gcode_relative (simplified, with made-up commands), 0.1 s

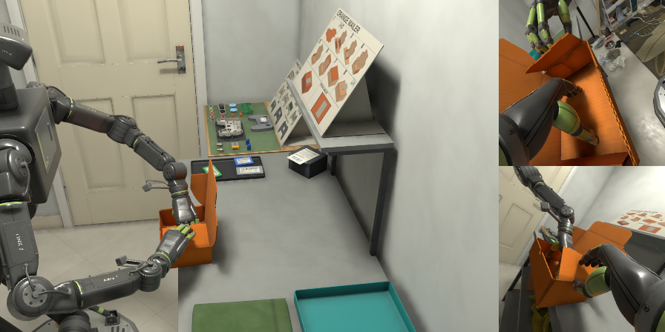R 438 -134 853, 28 63 -73, 37 63 69, 38, tips 16 30 123, 20 81 127, 4 85 125, -12 92 121, -28 93 108. L 454 6 774, 1 -2 -100, -18 98 -3, 96, tips 15 12 123, 21 -101 126, 5 -101 123, -12 -105 122, -28 -103 103. Base. Camera 476 -1337 1850, 13 85 -52, 99 -16 -1

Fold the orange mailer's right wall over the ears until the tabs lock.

T1 G91 G1 X3.9 Y2.3 Z-1.0 A0.5 B-0.4 C4.0 S52.4
T1 M100 (thumb) -0.2 -8.6 0.8
T1 M100 (index) 0.5 2.2 -0.1
T1 M100 (middle) 0.0 1.4 1.0
T1 M100 (ring) 0.0 -2.8 0.0
T1 M100 (little) -0.2 -2.1 0.1
